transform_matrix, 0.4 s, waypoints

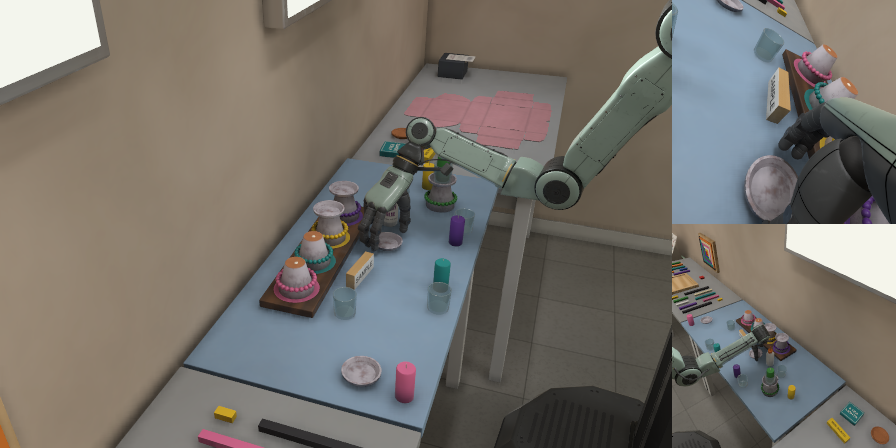R 624 100 851, 0 0 -100, 41 91 0, 91, tips 19 1 149, 31 111 150, 8 111 150, -13 49 79. Base. Camera 151 1353 1699, 38 -77 -52, -90 -44 -1
matrix: -0.913 0.407 0.000 0.624 0.407 0.913 0.000 0.100 0.000 0.000 -1.000 0.851; gripper: 0.091; thumb: 0.019 0.001 0.149; index: 0.031 0.111 0.150; middle: 0.008 0.111 0.150; ring: -0.013 0.049 0.079
base: 0.000 0.000 0.000

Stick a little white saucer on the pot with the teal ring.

matrix: -0.913 0.408 0.001 0.624 0.408 0.913 0.000 0.100 -0.001 0.001 -1.000 0.840; thumb: 0.019 0.002 0.149; index: 0.031 0.112 0.150; middle: 0.008 0.110 0.150
